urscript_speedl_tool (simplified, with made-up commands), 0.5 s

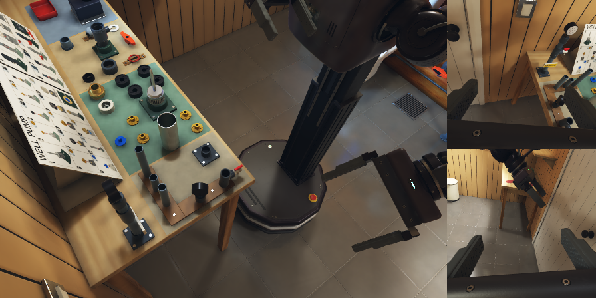R 147 389 506, 42 33 -85, -81 -29 -51, 99. L 221 487 185, -81 56 -17, -31 -15 94, 110. Base. Camera 939, 4 85 52, 100 -5 0

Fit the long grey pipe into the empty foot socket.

right: speedl(in_tool([-0.216, 0.096, 0.001, -0.25, -0.28, 0.33]), a=5)
right: rq_move(148)
left: speedl(in_tool([0.000, 0.001, 0.000, 0.00, 0.00, 0.00]), a=5)
left: rq_move(0)
set_base([0.000, 0.000, 0.000])
